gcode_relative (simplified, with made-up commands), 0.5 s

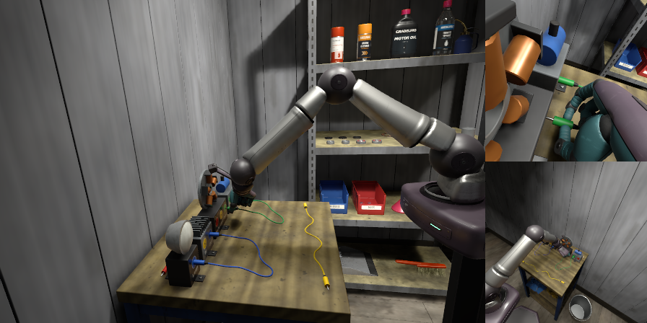R 644 -247 39, 32 -12 -94, -35 -94 0, 0, tips 18 35 106, 20 56 108, 6 45 63, -10 43 56, -22 42 51. Base. Camera 625 691 498, -3 -96 -29, -100 5 -7

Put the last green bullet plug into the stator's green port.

G91 G1 X6.9 Y-1.5 Z1.9 A0.0 B0.0 C0.0 S0.0
M100 (thumb) 0.0 5.3 -3.9
M100 (index) 1.1 -4.0 -3.8
